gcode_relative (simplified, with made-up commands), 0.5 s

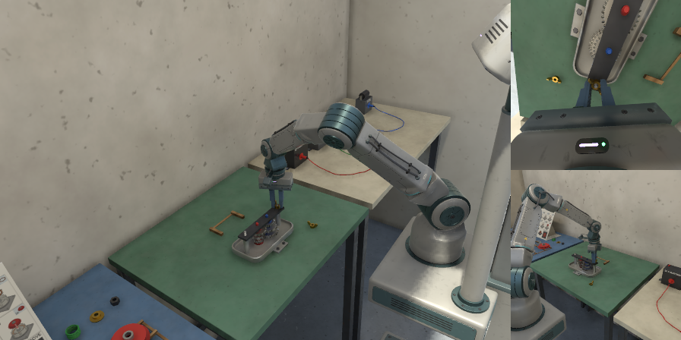R 580 68 103, 0 0 -100, 92 40 0, 17. Base. Camera -165 1069 970, 55 -67 -50, -79 -60 -7

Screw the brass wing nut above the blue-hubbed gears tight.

G91 G1 X0.1 Y0.8 Z0.3 A-0.4 B0.1 C-0.4 S27.8
